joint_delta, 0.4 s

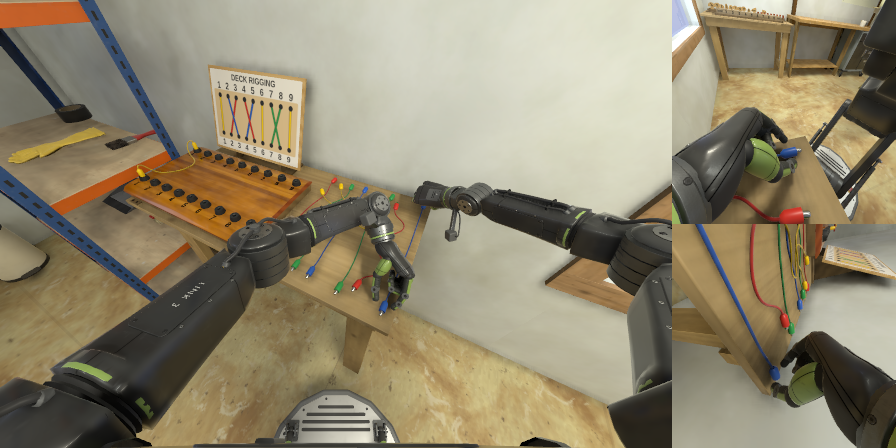R joints 82 47 -104 72 76 -15 -41, 686 -306 23, 62 -32 -72, 45 89 0, 16, tips 15 25 124, 15 68 125, 7 43 74, -10 40 66, -22 40 59. L joints 72 -13 -89 39 126 -97 -51, 341 -118 25, -60 32 -73, 47 88 0, 16, tips 15 -25 125, 15 -69 126, 7 -43 74, -10 -40 66, -21 -39 59. Torso joints 416. Base. Head 0 46. Camera 105 -3 526, 69 0 -72, 0 -100 0

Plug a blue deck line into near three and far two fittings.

R484493501488493513502499t500500500i500500500m500500500l500500500 L488492497479491501484499t500500500i500500500m500500500r500500500l501500499 B500500500
